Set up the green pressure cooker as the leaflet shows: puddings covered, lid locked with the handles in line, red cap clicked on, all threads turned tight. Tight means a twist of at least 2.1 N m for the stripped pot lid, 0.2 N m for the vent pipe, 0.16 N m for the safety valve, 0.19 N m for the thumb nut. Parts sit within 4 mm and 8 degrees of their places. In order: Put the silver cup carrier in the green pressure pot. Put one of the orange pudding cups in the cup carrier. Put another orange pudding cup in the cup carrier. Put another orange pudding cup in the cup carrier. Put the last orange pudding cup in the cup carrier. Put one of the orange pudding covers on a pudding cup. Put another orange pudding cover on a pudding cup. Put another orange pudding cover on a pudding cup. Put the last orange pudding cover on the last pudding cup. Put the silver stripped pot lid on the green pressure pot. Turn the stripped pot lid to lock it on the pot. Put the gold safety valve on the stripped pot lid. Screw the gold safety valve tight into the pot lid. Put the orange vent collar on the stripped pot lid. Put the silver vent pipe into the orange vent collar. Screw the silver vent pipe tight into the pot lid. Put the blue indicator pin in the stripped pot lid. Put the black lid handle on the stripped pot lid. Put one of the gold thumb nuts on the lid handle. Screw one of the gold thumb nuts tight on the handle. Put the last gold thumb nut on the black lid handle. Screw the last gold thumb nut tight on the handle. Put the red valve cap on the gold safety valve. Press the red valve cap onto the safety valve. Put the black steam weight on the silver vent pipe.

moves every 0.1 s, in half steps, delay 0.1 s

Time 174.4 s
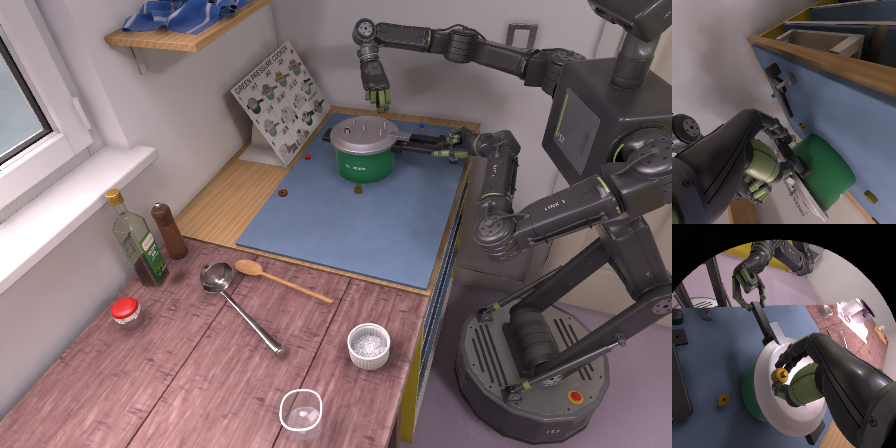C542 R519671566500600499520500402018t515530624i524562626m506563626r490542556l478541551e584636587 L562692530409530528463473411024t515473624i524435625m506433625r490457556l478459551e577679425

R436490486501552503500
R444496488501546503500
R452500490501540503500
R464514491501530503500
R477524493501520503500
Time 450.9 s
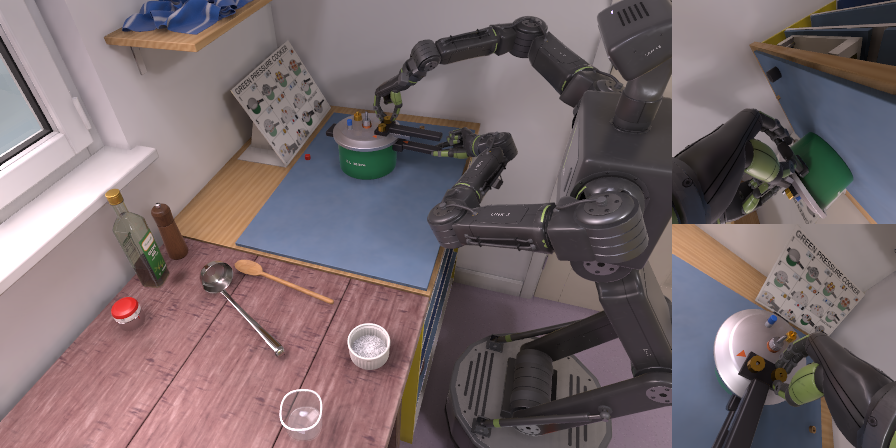C542 R526673555500600499419500559016t515531624i524563625m506563625r490542557l479541551e622624562 L561692530411530533458473413023t515473624i524437625m506433625r490457556l478458551e552674432

R503496499500612500500t503511497r500501499
R501496498500616500500t506513497i498490497
R501496498500616500500t506513496i499491497m500496499e406496438 Lt498492498i499501499m500508497
R502496496500616500500t505513496i499492497m500498499
R502498496501612498500t505512497i499493498m500498500e415494420
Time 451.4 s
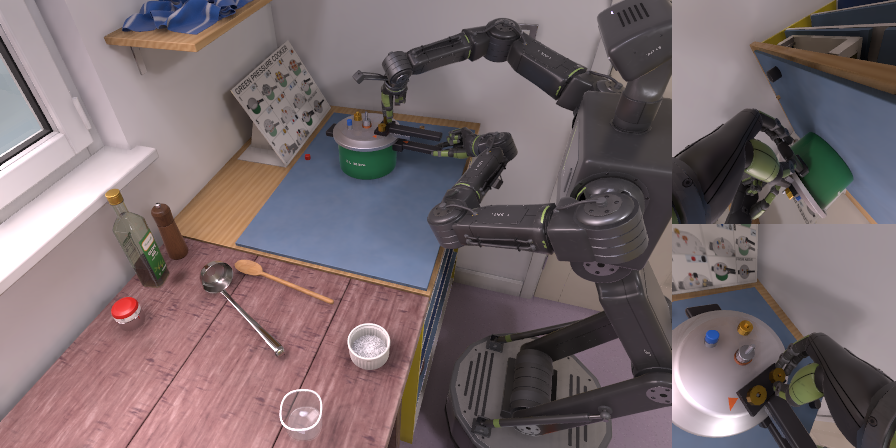C542 R527673555500600499512501599015t513531624i524562625m506560624r490543556l478541551e601620550 L561692530411530533458473413023t515473624i524436625m506433625r490457556l478458551e552675432

R502496496501576498500t505511497i498494498m500499500e442486436
R501494498502530501500
R502496501499506502500t504511497
Ri499493498
Rt504509498i499494498
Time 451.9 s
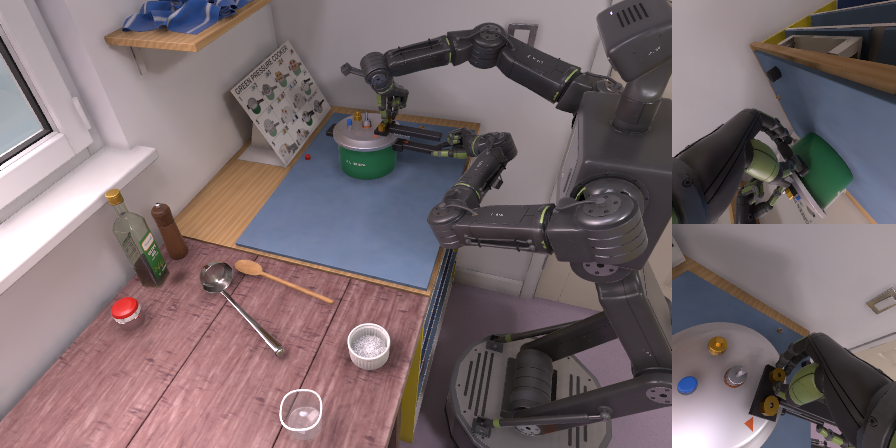C542 R527673555500600500554500584016t514530624i523563625m506560625r490543556l478541551e589618539 L561692531411530533459473413023t515473624i524436625m506433625r490457556l478458551e553675433

Rt502504499i500498499m500500499
R503496499500496500500t500499500i500501500m500501500
R503496499500494500500t500497500i500503500m500503500
R501496498500492500500t500496500i500505500m500505501
R501494498500458500500t501496500i500505500m500507501r500500503l500499503
R501488498500414500500t502496500m500506500r500499504e561472548
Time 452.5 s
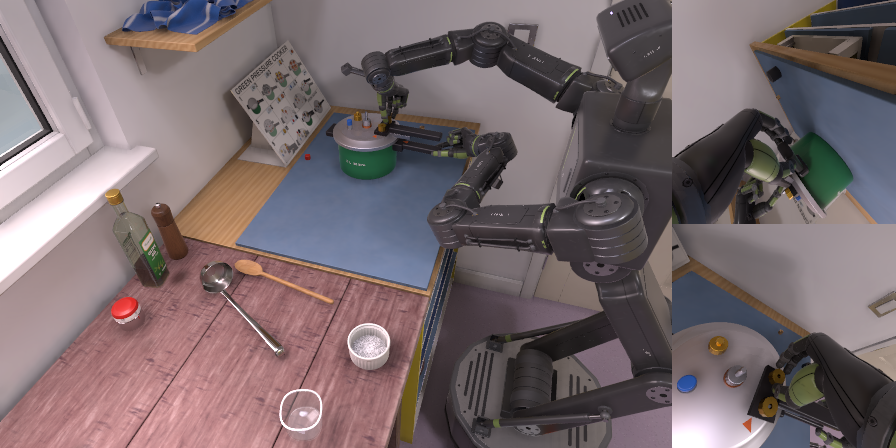C542 R527673555500600500551500586022t513527624i523565625m506563625r490543556l478541551e590618540 L561692530411530533459473413023t515473624i524436625m506433625r490457556l478458551e552675433

R502488496499390502500t501499500m500504500r500497504l501498506e579476561
R502492496499386502500r500498505l500499503e585494562
R500496496500386500500r500500504e587508559
R500498496500386500500r500500504l500500502
R500496496499392502500
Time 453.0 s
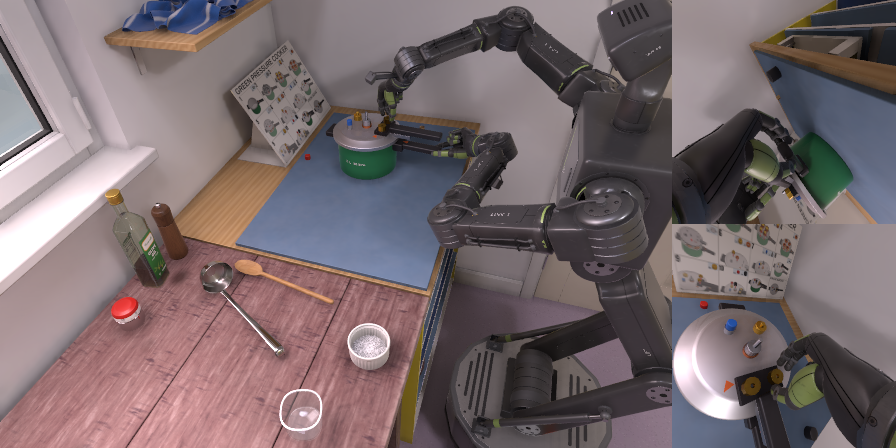C542 R526672556500600500468500595029t515524624i523569625m506569625r490540562l478539556e611614555 L561692531411530533459473413024t515473624i524436625m506433625r490457556l478458551e552675433

R502498496499400502500r500500502e562528533
R502498496500406500500l500500502
R500496496500414500500
R499496497499420502500
R501498498499420502500l501500501
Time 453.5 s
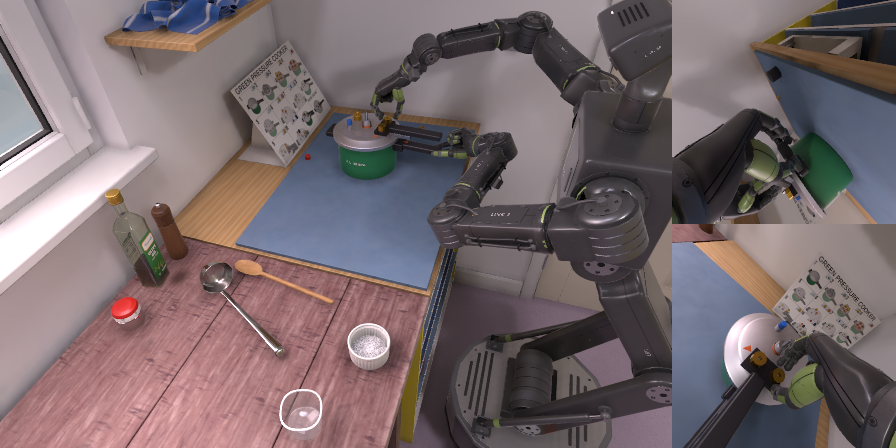C542 R526672555501600501404500528029t515524624i523569625m506569625r490540565l478539558e626622563 L561692530411530533459473413024t515473624i524436625m506433625r490457556l478458551e552675432

R501498498500420500500e481546502
R501496498500418500500e460558496
R502498496500412500500
R502500496500404500500
R503498495502408501500
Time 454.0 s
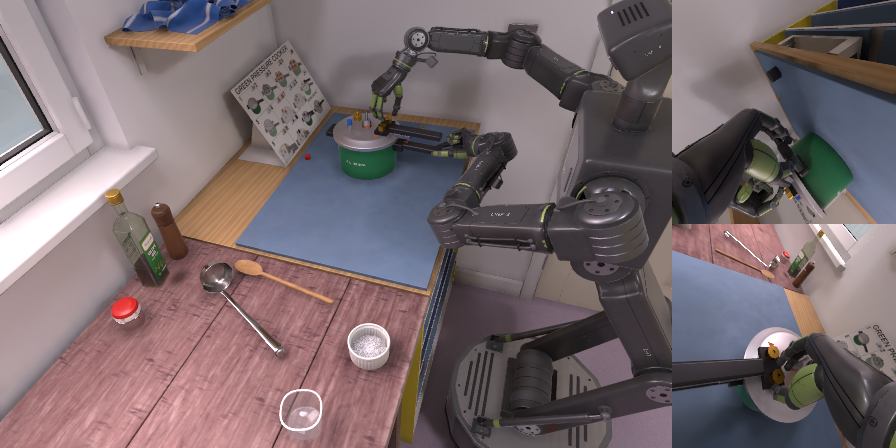C542 R526672555500600500416500446029t515524624i523569625m506569625r490541566l479539560e619633562 L561692531411530533459473413023t515473624i524436625m506433625r490457556l478458551e552674432

R503502495500424500500
R504504497500438500500
R504504497502442501500
R504502497502454501500
R503498495502476501500
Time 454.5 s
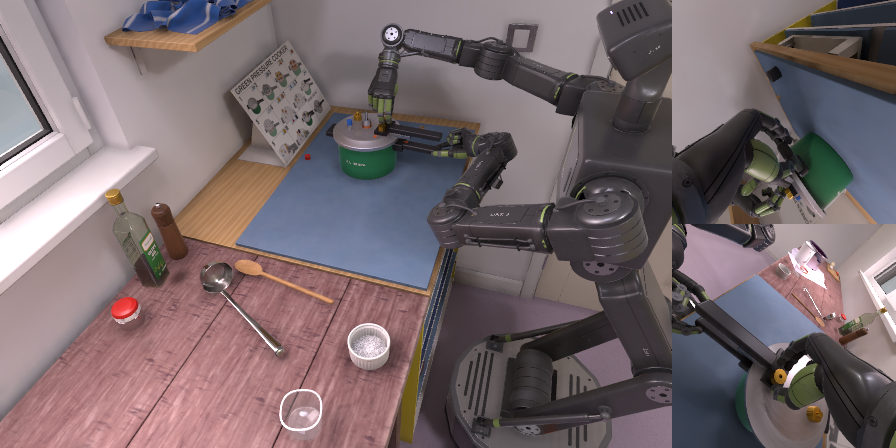C542 R526673555499600499471499404029t515524624i523569625m506569625r490541566l479539560e597634550 L561692531411530533459473413024t515473624i524436625m506433625r490457556l478458551e552674432

Rm501501501
Rm501503501
hold
R504500496501502498500t500505500i500496500m500496500
R503500495
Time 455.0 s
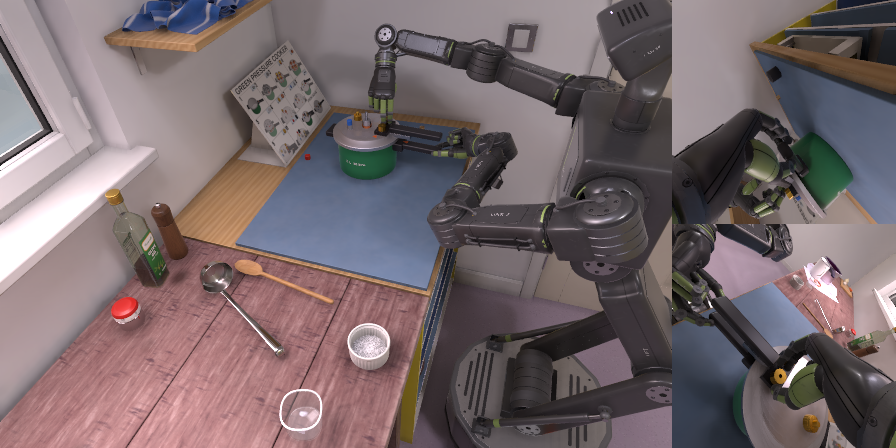C542 R526673555499600500482499402029t515524624i523569625m506568625r490541566l479539560e593633546 L561692531411530533459473413024t515473624i524436625m506433625r490457556l478458551e552674433

R501500494500504500500i500496500
R503498495500506500500t500504500i500496500m500496500
R504496496500518500500t501506498i500498499m500498499l500500499
R502496496502540501500t502516495i499494498m500494497r500500498l500500498e558506546
R502496496502556501500t503526490i499490496m499490495r500500497l500500497
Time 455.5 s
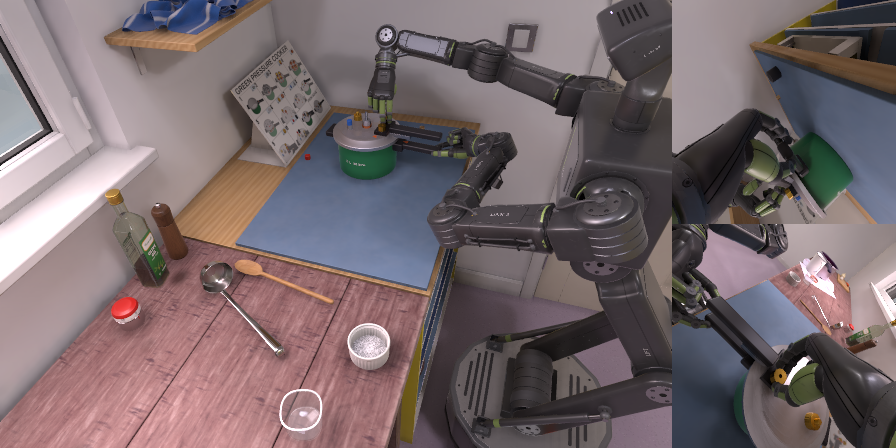C542 R526673555500600500474500403019t515529624i523563625m506563625r490541566l479539560e596634549 L561692530411530533458473413023t515473624i524436625m506433625r490457556l478458551e552674432

R503496495499564502500t503525490i498488496m499489495
R503496495499576502500t504525491i498487496r500500497l501500497e581498544
R501494494500588500500i498488496m500489496r500500497
R501494494500592500500t504523491l501501498e567480526
R500496496499588502500t503522492i498489496m500490496r499500497l500500498
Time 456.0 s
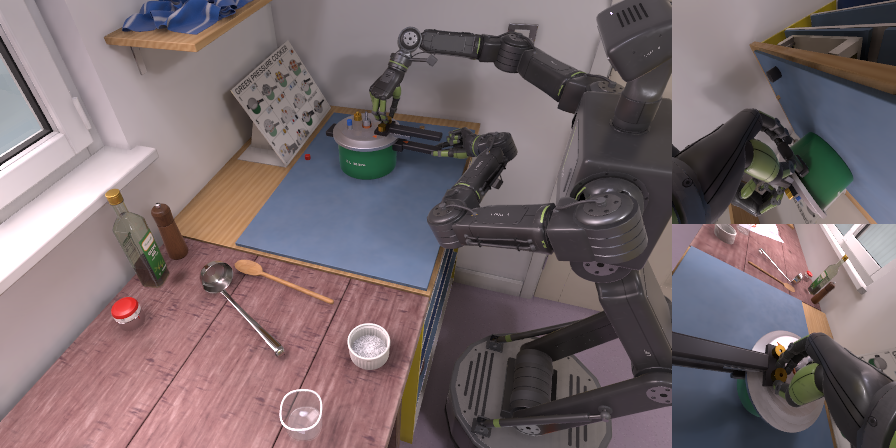C542 R526674555500600501426501433015t514532623i523563625m505562624r491540562l479539556e617634562 L561692531411530533459473413024t515473624i524436625m506433625r490457556l478458551e552675432

R500496496499582502500t503520493i498490497m500491496l500500498e534474508
R500496496500582500500t503518494i498491497m500493497r500501497l500500498
R500496496500582500500t503517495i499492498l500501498
R500496496500584500500t503515496m501494498r500501498e487472491
R502496496500590500500i499493498r499501499
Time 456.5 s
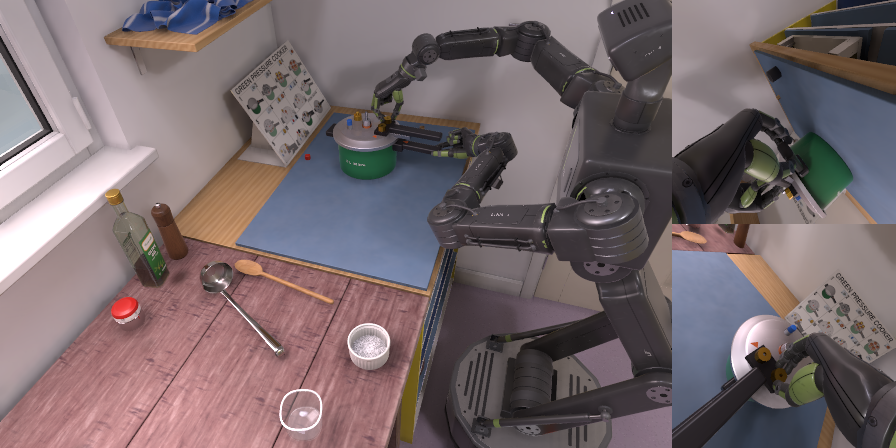C542 R526673555500600501401500515016t514531624i523563625m505562624r490541558l479540552e626627564 L561692530411530533459473413024t515473624i524436625m506433625r490457556l478458551e552675432

R501496498500596500500t503514496r499501499l500501499e453468477 Lt499491498i500501500
R501496498500604500500t502512496m500495498
R501496498500612500500t502512496i499494498r500502499
R501498498500616500500t506511497e410486447
R502498496499616497500t509511497m499497498
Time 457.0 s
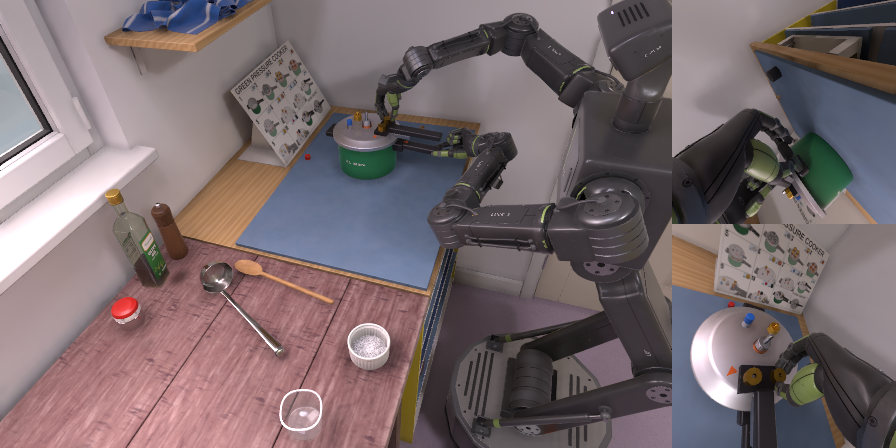C542 R526673556500600500453500588015t510531623i524562625m507561624r490542556l478542551e612620557 L561692530411530533459473413024t515473624i524436625m506433625r490457556l478458551e552675432

R502496496499616497500t508513497
R502498496501618498500t507514496m500497499e410508424
R502498496501592498500t506516495i498494498
R502496496501544498500m500496499e465502463
R503496499498512499500t507517495i498492498m500495498
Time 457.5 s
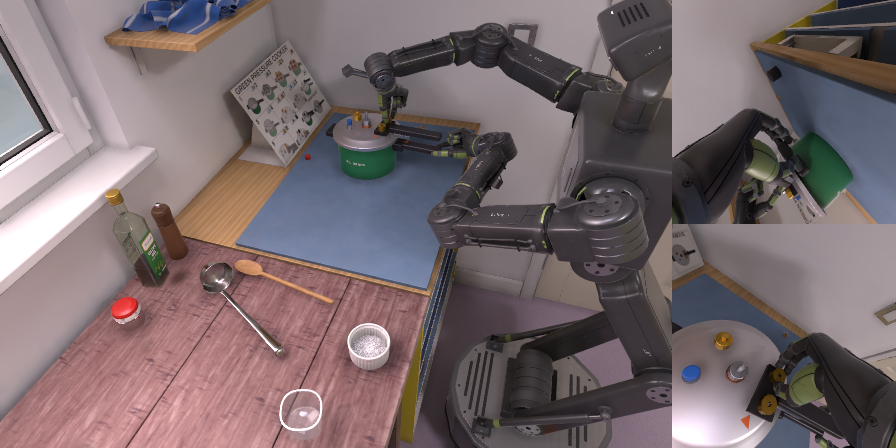C542 R526673555500600500545500590016t513531624i524562625m506561624r490543556l478542551e590620540 L561692530411530533459473413023t515473624i524436625m506433625r490457556l478458551e552674433

R503496499i499491498
hold
Rt503509498i500496499m500498499 Lt500490498i499502500m499510497
R501496498500498500500t499500500i500500499m499500500 Lt500488497i499503500
R501496498500496500500t500498500i499503500m500502500 Lt500490497
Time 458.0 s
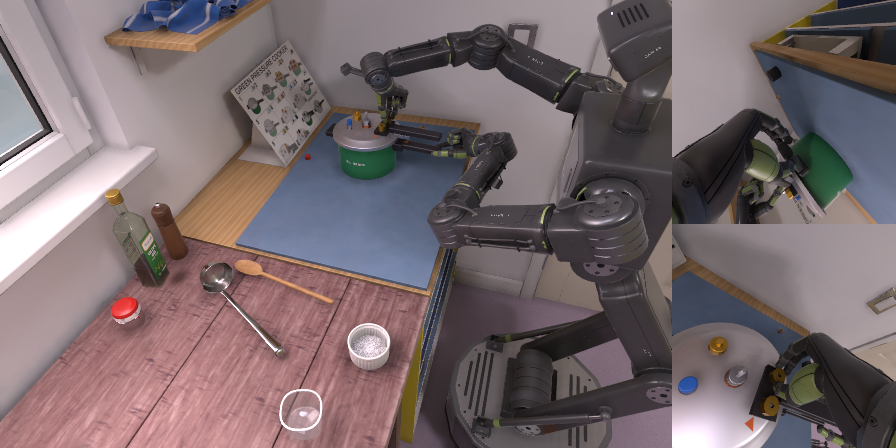C542 R526673555500600500554500584016t514530624i523562625m506560624r490543556l478542551e589619539 L561692530411530533459473413023t515473624i524436625m506433625r490457556l478458551e552675433

R501498498498496499500t500496500i499505500m500505500 Lt499491498i499502499m500509497
R502494496498472499500 Lt499490497
R504488497498428499500t501498500i500502500 Lt500488497i499502499m500510497
R504486497500400500500t501498500i501501500m500503501r500498502l500499501e572476558 Lt500487496i500503499m500510496
R504492496500392500500i501501500m500503501r500499503l500499503e580486559
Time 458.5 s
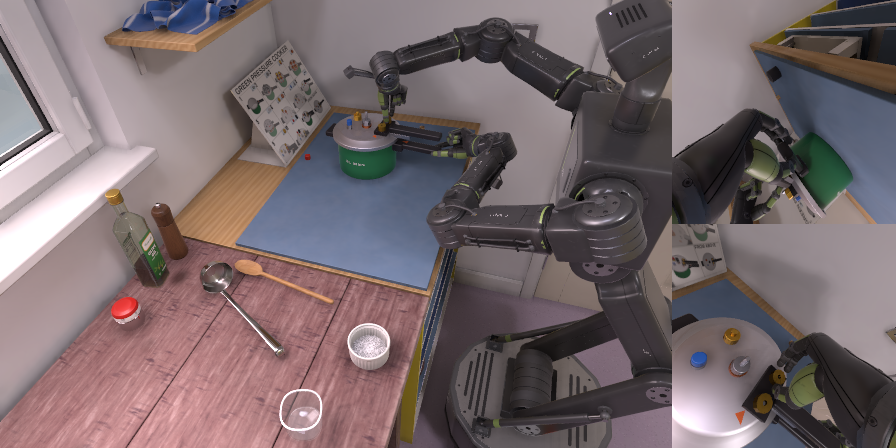C542 R526672556500600500519500598025t513526624i523567625m506565624r490543556l478542551e595617544 L561692530411530534458473413023t515473624i524436625m506433626r490457556l478458551e552675433

R503498495500392500500t501499500m500503501r500498506l501497504e581504558 Lt500488497
R500498496500390500500t501499500i500501500r500499504l501499505
R500498496500392500500e578520545 Lt499489498i499501500m500509497
R503498495498394499500i500501500m500501500r500500502l500500503 Lt499491498i499500500m500508497
R503496495498400499500r500500502
